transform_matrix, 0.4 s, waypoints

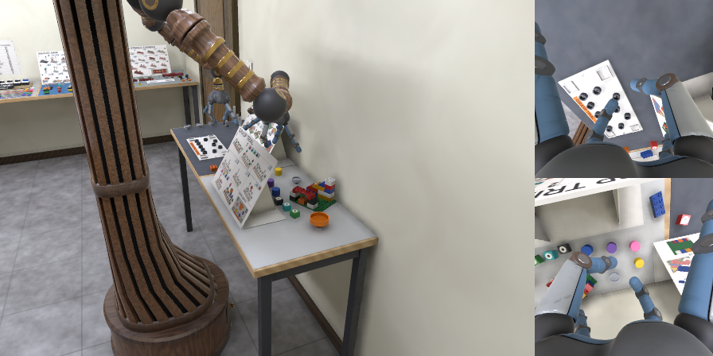R 533 -25 206, -9 10 -99, 82 57 -2, 40, tips 0 -30 179, 146 0 158, 0 29 178, -144 0 160. L 483 622 119, 0 0 -100, 92 38 0, 40, tips 0 30 179, 146 0 157, 0 -30 178, -146 0 157. Base. Camera -114 -1546 864, 34 82 -45, 92 -38 0
right matrix: -0.560 0.823 -0.094 0.533 0.817 0.567 0.104 -0.025 0.139 -0.018 -0.990 0.206; gripper: 0.040; thumb: 0.000 -0.030 0.179; index: 0.146 0.000 0.158; middle: 0.000 0.029 0.178; ring: -0.144 0.000 0.160
left matrix: -0.382 0.924 -0.003 0.483 0.924 0.382 0.001 0.622 0.002 -0.002 -1.000 0.119; gripper: 0.040; thumb: 0.000 0.030 0.179; index: 0.146 0.000 0.157; middle: 0.000 -0.030 0.178; ring: -0.146 0.000 0.157
base: 0.000 0.000 0.000

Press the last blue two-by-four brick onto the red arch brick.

right matrix: -0.565 0.820 -0.095 0.512 0.812 0.573 0.111 0.070 0.145 -0.015 -0.989 0.252; index: 0.145 0.000 0.158; ring: -0.146 0.000 0.157
left matrix: -0.391 0.920 0.001 0.483 0.920 0.391 -0.005 0.621 -0.005 -0.001 -1.000 0.119; gripper: 0.041; thumb: 0.000 0.030 0.178; index: 0.145 0.000 0.158; ring: -0.146 0.000 0.158
